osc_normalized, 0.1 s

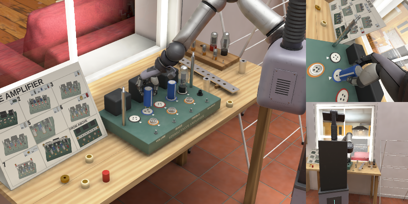R 536 3 145, 0 0 -100, 97 26 0, 28, tips 12 16 104, 20 57 105, 5 58 105, -8 36 47. Base. Camera -62 1402 1080, 32 -78 -54, -92 -39 2

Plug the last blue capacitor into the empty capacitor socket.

[0.000, 0.003, -0.006, 0.000, 0.000, 0.000, 0.67, 0.000, 0.000, 0.000, 0.000, 0.000, 0.000, 0.000, 0.000, 0.000, 0.000, 0.000, 0.000, 0.000, 0.000, 0.000]
